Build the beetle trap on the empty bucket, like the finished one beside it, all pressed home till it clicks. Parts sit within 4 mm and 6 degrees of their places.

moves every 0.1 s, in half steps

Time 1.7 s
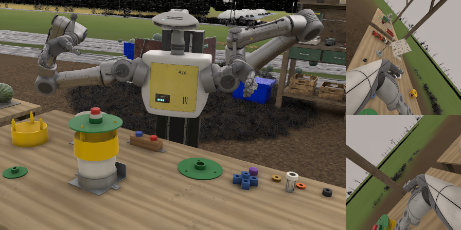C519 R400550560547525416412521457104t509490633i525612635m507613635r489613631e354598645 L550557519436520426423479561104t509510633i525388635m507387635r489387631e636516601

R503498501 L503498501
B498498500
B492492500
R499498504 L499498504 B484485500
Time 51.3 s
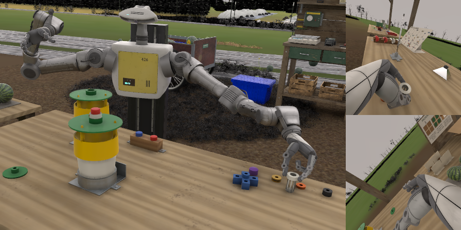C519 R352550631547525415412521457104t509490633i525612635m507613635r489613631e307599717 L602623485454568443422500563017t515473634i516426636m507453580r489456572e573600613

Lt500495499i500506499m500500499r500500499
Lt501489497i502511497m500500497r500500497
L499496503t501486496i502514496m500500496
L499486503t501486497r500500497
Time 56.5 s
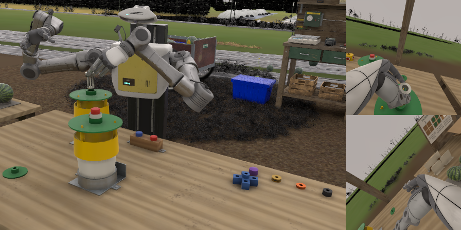C519 R352550631547525415412521457104t509490633i525612635m507613635r489613631e307598717 L426567562428568510515501599016t515472634i516428635m507451567r489454560e532594594

Lt500485496
Lt500485496
Lt500485496
Lt500485496
Lt500485496
Lt500485496
Lt500485496
Lt500485496
Lt500485496
Lt500485496
L504498501t500485496
Lt500485496
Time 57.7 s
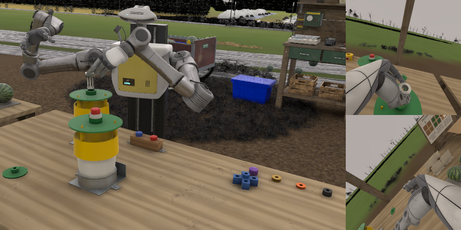C519 R352550631547525415412521457104t509490633i525612635m507613635r489613631e307598717 L426567562427568510515501599016t515472634i516428635m507451567r489454560e532594594

Lt500485496
Lt500485496
Lt500485496
L501502504t500485496
L501506504t500485496
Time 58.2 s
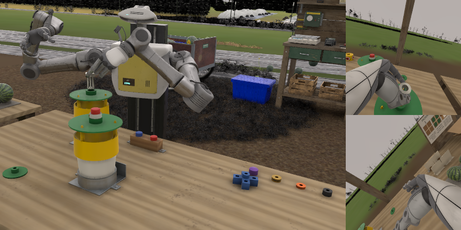C519 R352550631547525415412521457104t509490633i525612635m507613635r489613631e307598717 L426567562427568510515501599016t515472634i516428635m507451567r489454560e532594594

L503510503t500485496
L503512501t500485496
L503514501t500485496
L503510501t500485496i502513497
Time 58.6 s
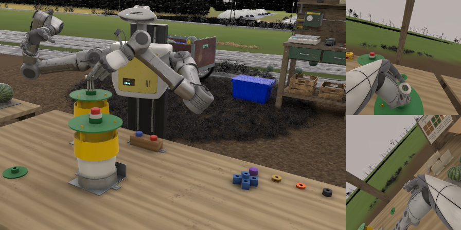C519 R352550631547525415412521457104t509490633i525612635m507613635r489613631e307598717 L426570562427568510515501599016t515472634i516428635m507451567r489454560e532596595

Lt500485496
Lt500486496
Lt500486496
Lt500486496
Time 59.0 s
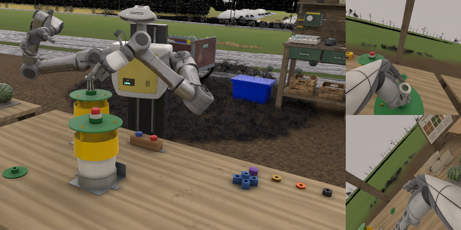C519 R352550631547525415412521457104t509490633i525612635m507613635r489613631e307598717 L426570562427568510515501599016t515472634i517427635m507451567r489454560e532597595

L503506503t500486496
L503522503t500486496
L503536501t500486497
L503542501t500486497e510528509
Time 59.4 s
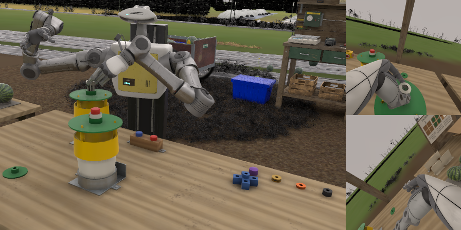C519 R352550631547525415412521457104t509490633i525612635m507613635r489613631e307598717 L426576562427568510515501599016t515472634i517428635m507451567r489454560e533600596

L501538502t500486497e511524509
L503526501t500486496
L503512501t500486496
Lt500486496
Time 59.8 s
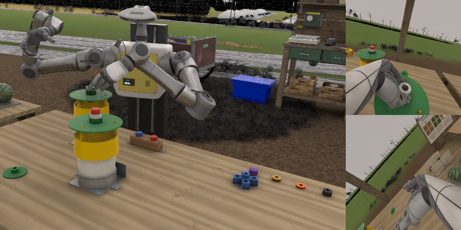C519 R352550631547525415412521457104t509490633i525612635m507613635r489613631e307598717 L426581562427568510515501599016t515472634i517427635m507451567r489454560e535603597

Lt500486497
L503502501t500486497
Lt500486497
Lt500486497
L503498501t500486497
Lt500493498i501507498
Lt500500499i500501500
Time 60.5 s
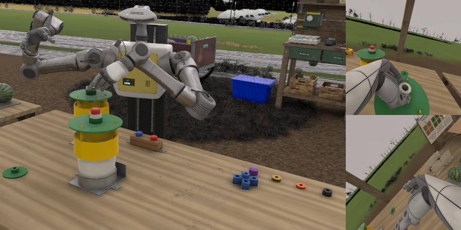C519 R352550631547525415412521457104t509490633i525612635m507613635r489613631e307598717 L426580562427568510515501599017t515472634i517427635m507451567r489454560e535603597

Lt500501500i500499500
hold
Lt500501500i500499500
Li500499500
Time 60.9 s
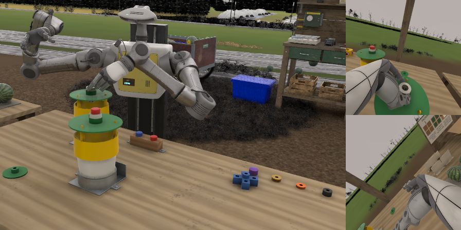C519 R352550631547525415412521457104t509490633i525612635m507613635r489613631e307598717 L426580562427568510515501599019t515473634i517425636m507451567r489454560e535603597

Lt499505500i500495500m500500501
Lt498510501i500492500m500501506r500502505
Lt498511501r500501506
Lt499505500m500500506r500501506
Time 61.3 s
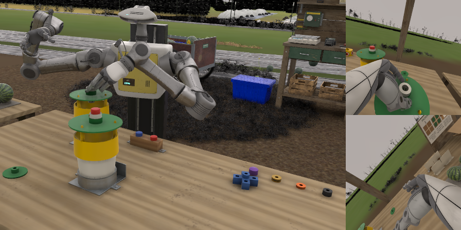C519 R352550631547525415412521457104t509490633i525612635m507613635r489613631e307598717 L426581562427568510515501599032t513483634i517417636m507452573r489455566e535603597

Lt500500499m500500506r500501506
Lt500498500m500501506
Lr500501503
hold
hold
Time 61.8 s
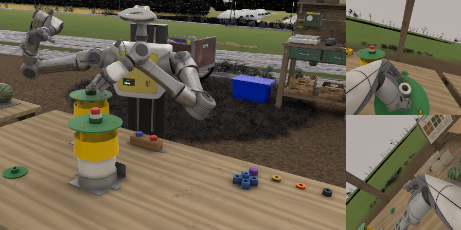C519 R352550631547525415412521457104t509490633i525612635m507613635r489613631e307598717 L426581562427568510515501599030t513482634i517417636m507453580r489457571e535603597

L515486499t500501500i500499500
L531476498
L558472495500498500500
L580478494499496498500m500500501
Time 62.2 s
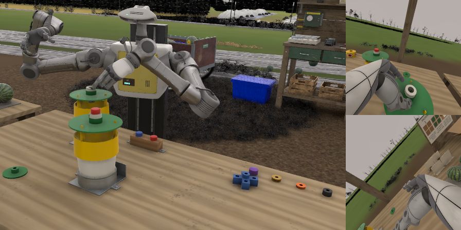C519 R352550631547525415412521457104t509490633i525612635m507613635r489613631e307598717 L434577561427568509514501599032t513483634i517416636m507453580r489457571e539601598

L597496492499494498500
L606516494501494497500
L606532494501492497500
L604538494501492496500
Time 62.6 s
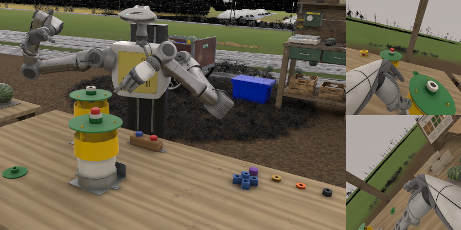C519 R352550631547525415412521457104t509490633i525612635m507613635r489613631e307599717 L455581559428569505508501600032t513483634i517416636m507453580r489457571e556604604

L602542495501492496500
L601544493501492496500
L599546494501492497500
L599548494501490497500
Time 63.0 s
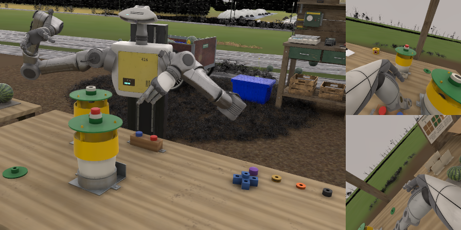C519 R352550631547525415412521457104t509490633i525612635m507613635r489613631e307599717 L476590557429571501502500600032t513483634i517416636m507453581r489457571e572609616

L597552494501490496500
L595554495501492496500
L593556494501492496500
L588560493501492496500
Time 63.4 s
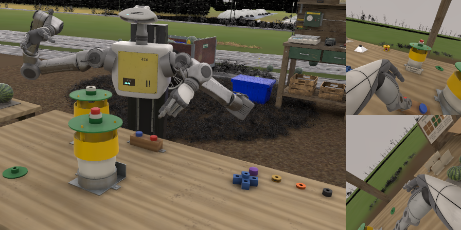C519 R352550631547525415412521457104t509490633i525612635m507613635r489613631e307599717 L496602555432573497496500600032t513483634i517416636m507453581r489457571e585614631

L574560494499494498500
L558558495499496498500
L531548498501496497500
L510534499
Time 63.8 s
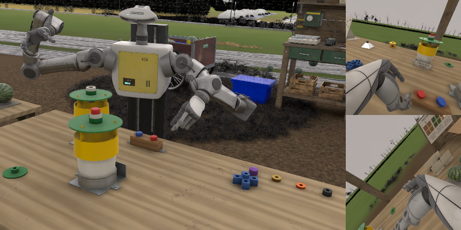C519 R352550631547525415412521457104t509490633i525612635m507613635r489613631e307599717 L506613554433574496493500600032t513483634i517416636m507453581r489457571e591618641

L500518500500498500500
hold
hold
hold
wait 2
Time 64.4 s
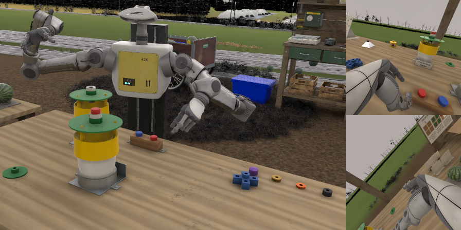C519 R352550631547525415412521457104t509490633i525612635m507613635r489613631e307599717 L506615554433574495492500600032t513483634i517416636m507453581r489457571e591620642

L498498501
hold
hold
hold
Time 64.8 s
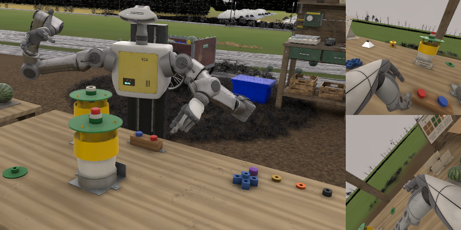C519 R352550631547525415412521457104t509490633i525612635m507613635r489613631e307599717 L506615554433574495492500600032t513483634i517416636m507453581r489457571e591620642

L485502501t501496500i500504500
L468506500t500497500i500503500
L449516498t500492499i500508499m500500498r500500499
L435526497t500498500i499502500m499500500r500500501
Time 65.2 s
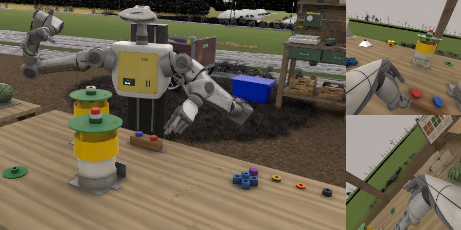C519 R352550631547525415412521457104t509490633i525612635m507613635r489613631e307599717 L498618553433574495492500600023t514477634i517422635m507453579r489457571e587622639

L440532497t500497499i500504499r500499500
L455532498t500501500i500499500m500500501r500500501
L470526500
L481518500
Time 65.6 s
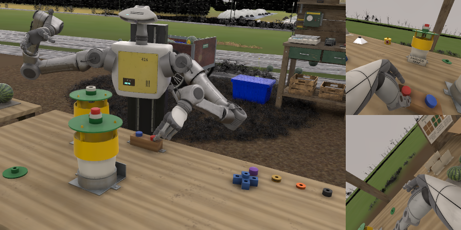C519 R352550631547525415412521457104t509490633i525612635m507613635r489613631e307598717 L489624553433574495492500600023t514477634i517421635m507453580r489457572e579628635

L490510501
hold
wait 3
Lt501497500i500503500
Lt501496500i500504500
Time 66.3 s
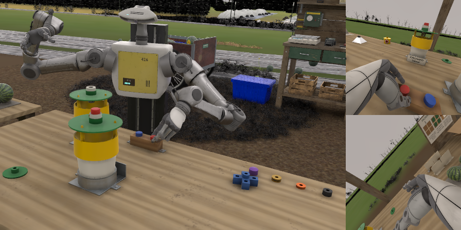C519 R352550631547525415412521457104t509490633i525612635m507613635r489613631e307599717 L488625553433574495492500600022t514477634i517423635m507453580r489457572e578630635

Lt501496500i500504500
Lt500501500i500504500
Lt500501500i500504500
Li500504500
Li500504500
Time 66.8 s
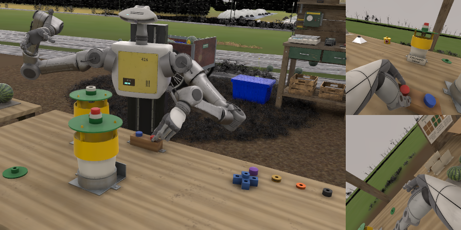C519 R352550631547525415412521457104t509490633i525612635m507613635r489613631e307599717 L488625553433574495492500600020t514477634i517429635m507453580r489457572e578630635

Li500504500
Li500505500
Li500505500
Lt500498500i500502500
Lt500493499i500505498m500500498r500500498
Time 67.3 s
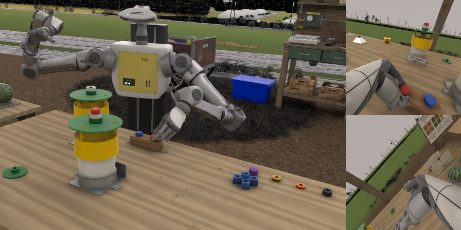C519 R352550631547525415412521457104t509490633i525612635m507613635r489613631e307599717 L488625553433574495492500600018t514477634i517432636m507453580r489457572e578630635

Lt501489498i501509496m500500496r500500497
Lt501491498i501508497r500500497
L503494501t501490498i501510497m500500497r500500497
L503484501t501489498i501511497m500500497r500500497
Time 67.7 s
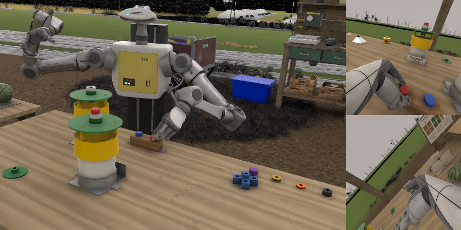C519 R352550631547525415412521457104t509490633i525612635m507613635r489613631e307599717 L488624553433574496493499600017t514476634i517432635m507453576r489457568e578629635

L503472501t501491499i501510498m500500497r500500497
L501468502t500494499i501505499m500500497r500500497
L501466502t500497500i501504499m500500497r500499497
L501462502i500503499m500500497
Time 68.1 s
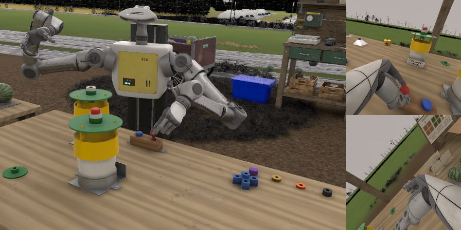C519 R352550631547525415412521457104t509490633i525612635m507613635r489613631e307599717 L488618553433574495492500600014t515474634i517435635m507453572r489456564e579627633

L501464502t500497500m500499498r500499499
L501472502t500494499i500505499r500499500
L503482501m500499500
L503490501
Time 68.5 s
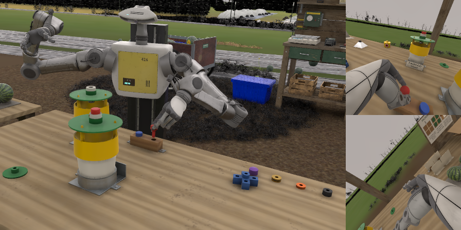C519 R352550631547525415412521457104t509490633i525612635m507613635r489613631e307599717 L488613553433574495492500600014t515474634i517435635m507452570r489455563e579623630

hold
hold
hold
L496480501500502500500
L488456502
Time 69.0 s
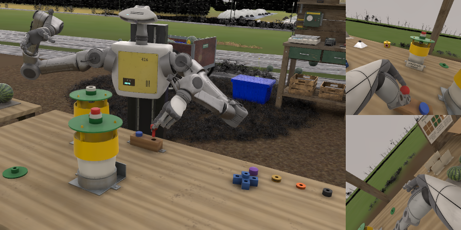C519 R352550631547525415412521457104t509490633i525612635m507613635r489613631e307599717 L488612553433574495493500600014t515474634i517435635m507452570r489455563e579622629

L472430503500504500500
L456414507502508499500
L444406509501510497500
L437406509502510499500t500493499i501508498
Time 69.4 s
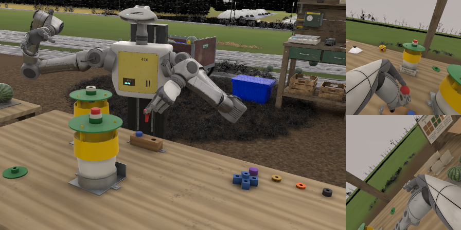C519 R352550631547525415412521457104t509490633i525612635m507613635r489613631e307598717 L479595554433574499497499600014t515474634i517435635m507452570r489455563e573612618

L431410509502510499500t500491498i501509497r500499499
L429412509502512499500t500490498i502510497m500500499r500499498
L425416511502512499500t500489498i502511497m500500498
L422420512502510499500t500487497i502512496r500499498
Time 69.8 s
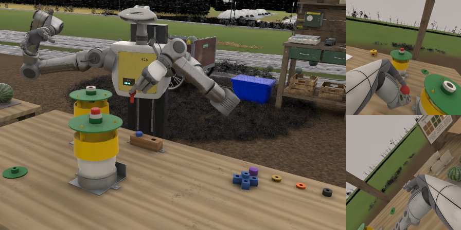C519 R352550631547525415412521457104t509490633i525612635m507613635r489613631e307598717 L464578556434575506506497600013t515473634i517436635m507452569r489454562e561599605

L417426511502510499500t500487497
L411432511502510499500t500487497
L405446511502510499500t501487497m500499499
L401462515503510501500t500487497
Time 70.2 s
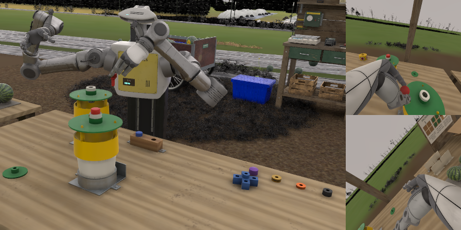C519 R352550631547525415412521457104t509490633i525612635m507613635r489613631e307598717 L445564558435575512513495599013t515473634i517436635m507452568r489453560e544587596

L408488515503508501500t500487497
L419510511500506500500t500487497i502512496
L441520507500504500500t500487497
L464520506t500487497
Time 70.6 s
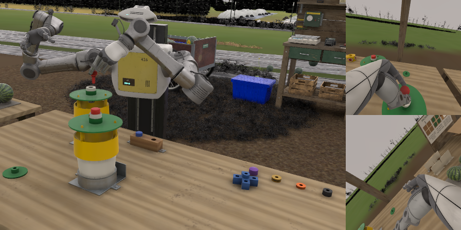C519 R352550631547525415412521457104t509490633i525612635m507613635r489613631e307598717 L428564560437576517518493598013t515473634i517436635m507451568r489453560e530584592

L485512505499502503500t500489498i501510497
Lt500493499i501506498
Lt499494499i500505498m500501501r500501501
Lt500494499m500501502r500501502
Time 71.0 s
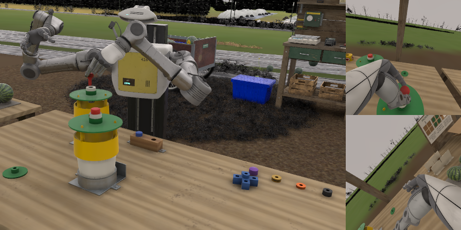C519 R352550631547525415412521457104t509490633i525612635m507613635r489613631e307598717 L425566560436575517519494598014t515474634i517435635m507451568r489453561e529586592

Lt500494499m500501503
Lt500494499
Lt500494499r500501501
Lt500494499
Lt500494499
Lt500494499
Lt500494499
L505498502t500494499
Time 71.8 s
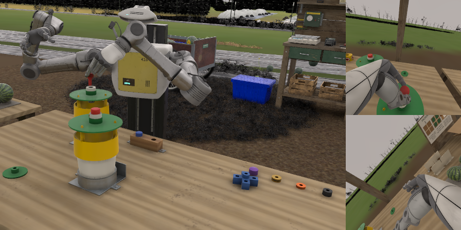C519 R352550631547525415412521457104t509490633i525612635m507613635r489613631e307598717 L425566560436575517519494598014t515474634i517435635m507452571r489455563e529586592

Lt500494499
Lt500494499
Lt500494499
Lt499494499
L501500502t499494499
L501502502t499494499
L503506501t499494499
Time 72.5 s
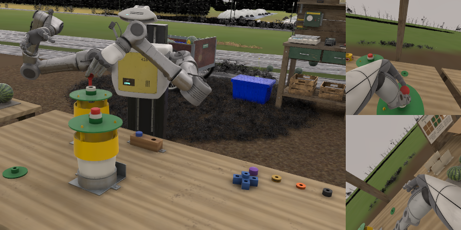C519 R352550631547525415412521457104t509490633i525612635m507613635r489613631e307598717 L425567560436575517519494598014t515474634i517435635m507452571r489455563e529586592

L503512501t499494499
L503514501t499494499
L503514501t499494499
L503510501t499494499
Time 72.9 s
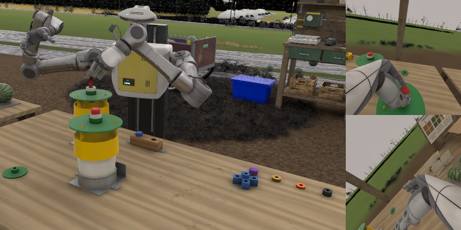C519 R352550631547525415412521457104t509490633i525612635m507613635r489613631e307598717 L425570560436575517519494598014t515474634i517435635m507452571r489455563e529589593

Lt499494499
Lt499494499
Lt499494499
Lt499494499
L503502503t499494499
L503512503t499494499
